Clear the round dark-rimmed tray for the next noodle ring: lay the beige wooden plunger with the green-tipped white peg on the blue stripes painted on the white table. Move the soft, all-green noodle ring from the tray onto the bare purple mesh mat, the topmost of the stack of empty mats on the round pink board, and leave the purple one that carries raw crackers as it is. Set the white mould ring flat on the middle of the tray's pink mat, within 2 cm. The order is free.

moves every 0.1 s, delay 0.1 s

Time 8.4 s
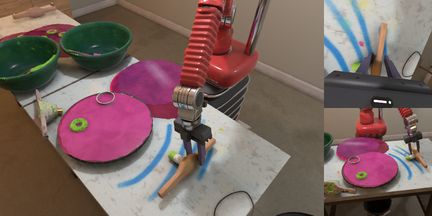C545 R536691371517597484570476433053

hold
hold
R498484503
R494468506
R488454511
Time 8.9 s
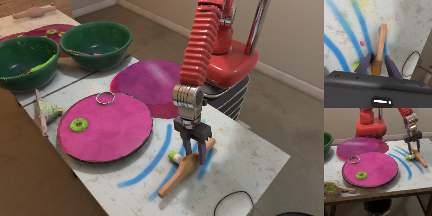C545 R535686372517597483570476433054

R482452516501501501540
R473457523502502502540
R465467529503503502540
R458481534503503502540
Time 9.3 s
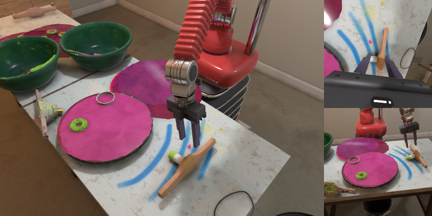C545 R526671379515598484569478431059

R455490536503503502540
R454497537504504503533
R453498537504504503500
R454499537504504503500
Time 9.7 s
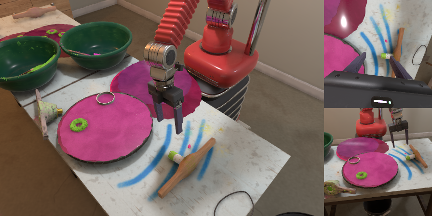C545 R508667393511599487566483427095

R453499537503503503500
R454498536503504503500
R454499537504504503500
R454499537504504503500
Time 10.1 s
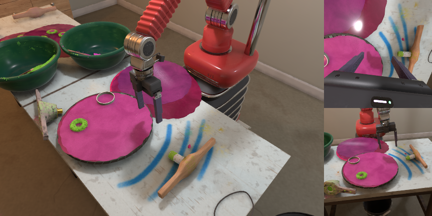C545 R489667408508599491562488423106

R454499537504503503500
R454498536503504503500
R453498536503504503500
R453499537503504503500
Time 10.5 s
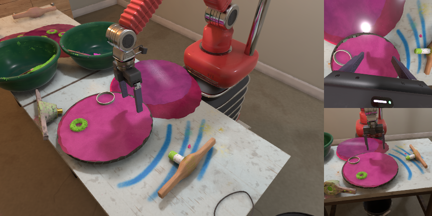C545 R470667423504600495558494419106

R454499537504503503500
R454500536503503503500
R455502535502502502500
R458509530
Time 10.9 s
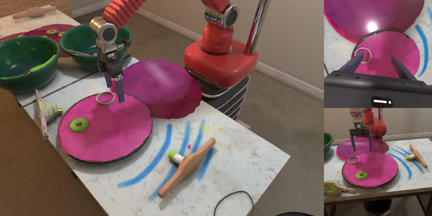C545 R451667438500600499555499416106

R463516523
R475520512
R486520504
R494513499
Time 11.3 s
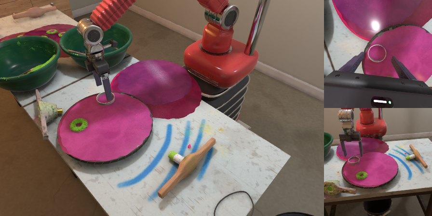C545 R438675445501600499555499416106

hold
R499499500
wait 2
R502508502500501500494
R503517503
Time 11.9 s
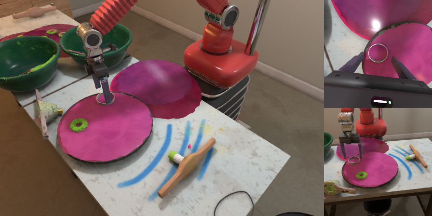C545 R437677445500600500555500416106

R503520503
R501514501
R500506501
hold
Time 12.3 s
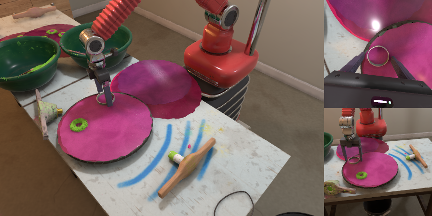C545 R438683446500600500554500416100

hold
R500499500501500501476
hold
R501499500500500500500
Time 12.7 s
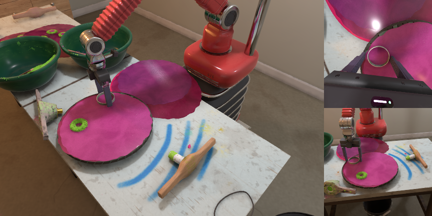C545 R438684446500600500554500416091

hold
R500496500
R500485500500500500492
R500472499
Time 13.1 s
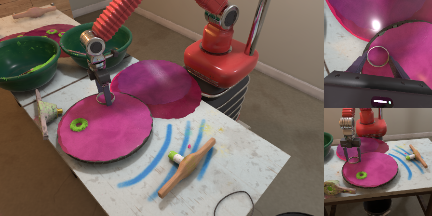C545 R438684446500600500554500416081

R501467497
R502472493
R503482485
R504491480
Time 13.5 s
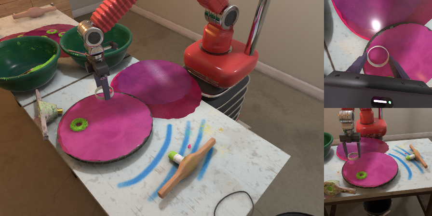C545 R438673445499600500554500416081

R503497485
R501498494
hold
hold
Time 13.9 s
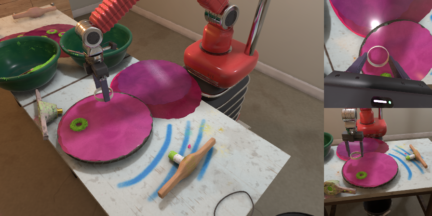C545 R439671439500600500554500416081

R502500487500497500500
R504502473500495500500
R507504459500492500500
R507506455500491500500
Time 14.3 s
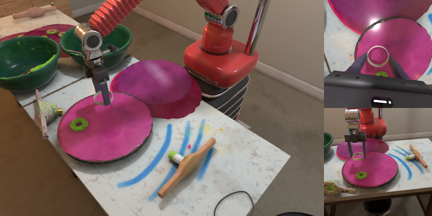C545 R440672430500600500559500419081

R508509456500491500500
R506513463499493500500
R504517474499495500500
R503521483
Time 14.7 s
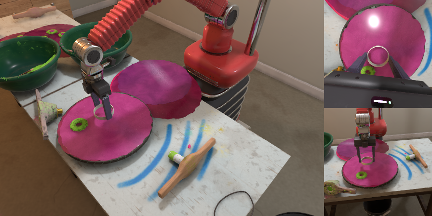C545 R443676416500600501567500425081

R502519492499499501500
R501514497499500501519
R500507500
hold
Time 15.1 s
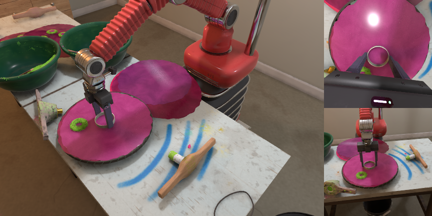C545 R443684412499600500568500426081

hold
hold
hold
hold
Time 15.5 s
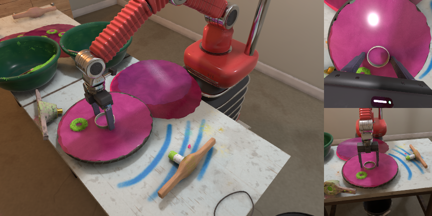C545 R443684412499600500568500426100

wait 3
R500484500
R497471499
R488470496498501502500
R477482493497502503490
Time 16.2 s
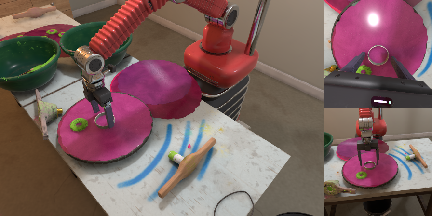C545 R443679412499600500568500426100

R463493489496503504500
R454501487496503505500
R454506488496503505500
R460505489497502504500
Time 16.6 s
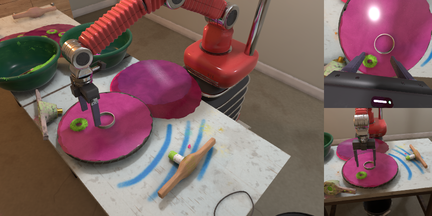C545 R430675408494600495565500424093

R471504491498501502500
R481503494
R489501497499500501500
hold
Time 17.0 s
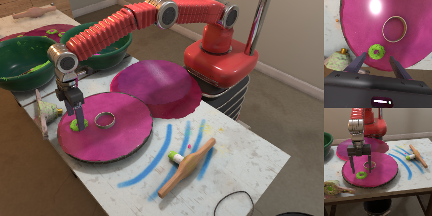C545 R417677405491599493563500423090

hold
hold
R501502503501501499495
R501507507
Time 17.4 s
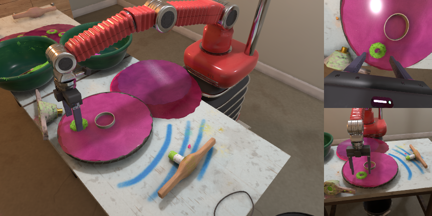C545 R416677405491599492563500423090

R501512507501501499500
R501513505501500499500
R501512502
R500509501
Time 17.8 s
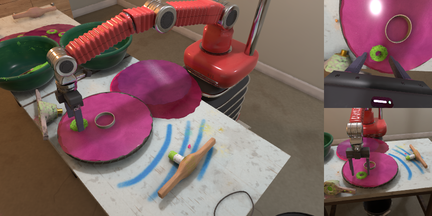C545 R416682407493600494563500422085

hold
R500501500
hold
R501499500500501500464
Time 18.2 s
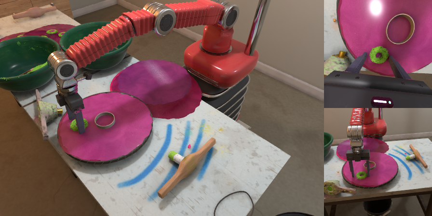C545 R416684407493600494563500422085

hold
R500498500500500500500
hold
hold
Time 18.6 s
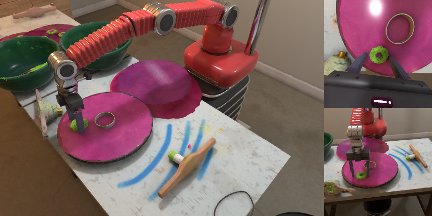C545 R416684407493600495562500422075

hold
hold
hold
hold
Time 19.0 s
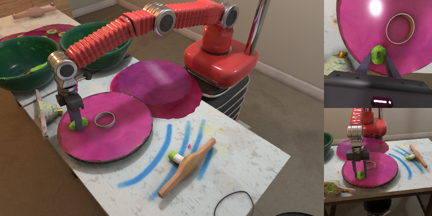C545 R416684407493600495562500422049

hold
R501494501
R501485501
R502475502
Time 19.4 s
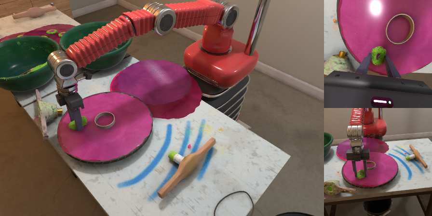C545 R416682407493600494562500422049

R504471505
R507473510
R510479517
R513488522
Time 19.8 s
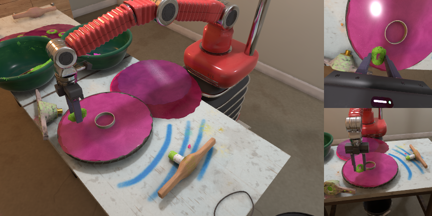C545 R418673410493600494562500422049

R515494526
R513497521
R507498512
hold
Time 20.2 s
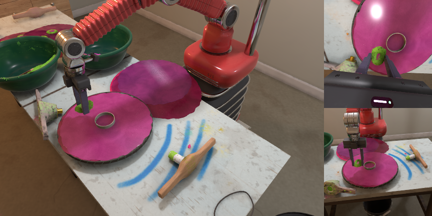C545 R423671418493600494562500422049

hold
hold
R507498510
R515498521500501500500
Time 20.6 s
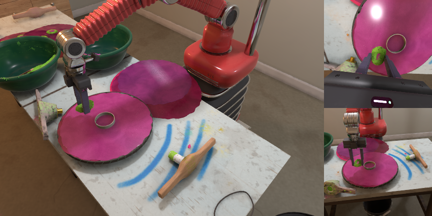C545 R423672419493600494562500422049

R524497531500502500500
R531498536500502500500
R536498540500502500500
R539498541500502500500
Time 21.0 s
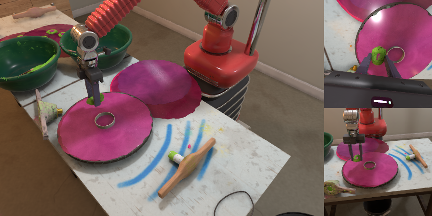C545 R433671431492600494561500421049

R541498540501502499500
R542498539501502499500
R541498539501502499500
R541498540501503499500
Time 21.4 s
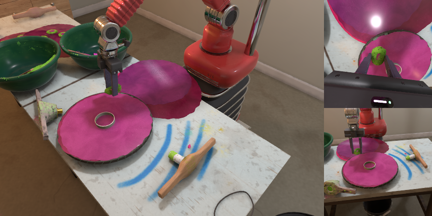C545 R452671449492600494558500419049

R541498540
R541499539500502499500
R541501539500502500500
R540505538501503500500
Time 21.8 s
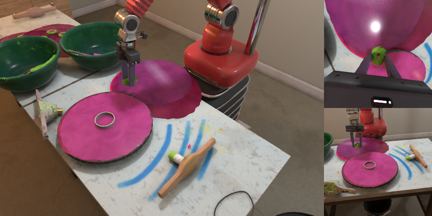C545 R468672465492600494555500417049

R535516533
R528526527501502499500
R518533517
R509532509500502499500
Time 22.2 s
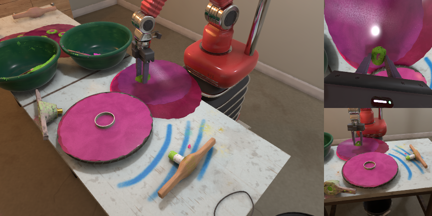C545 R479679475492600495553500415049

R503526503
R502517501500501500533
R501508500
R500502500
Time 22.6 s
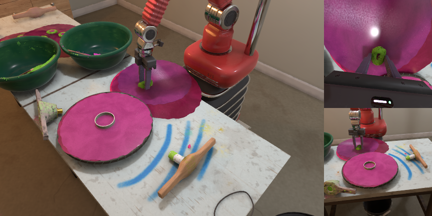C545 R481689477492600495552500415049

hold
hold
hold
hold
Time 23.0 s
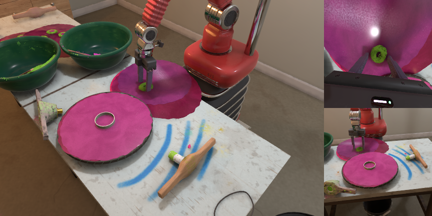C545 R480690477492600495552500415077

hold
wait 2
R500486500500500500528
R500471500
R500458500501500499500
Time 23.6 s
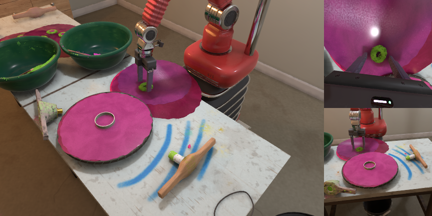C545 R481688477492600496552500415082

R501454500502500497500
R501455501502500496500
R500460501502500497500
R500468501501500497500
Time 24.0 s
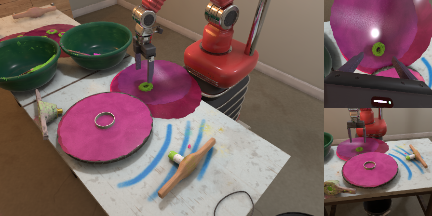C545 R481671477495600497552500415110

R501476500501500498500
R501486500
hold
hold
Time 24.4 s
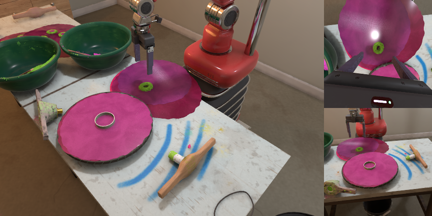C545 R481661477497600498552500414110

hold
hold
hold
hold
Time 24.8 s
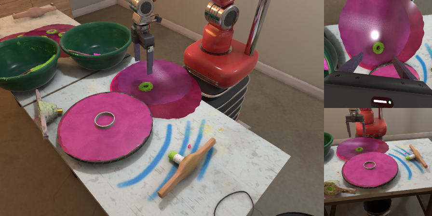C545 R481661477497600499552500414110

hold
hold
hold
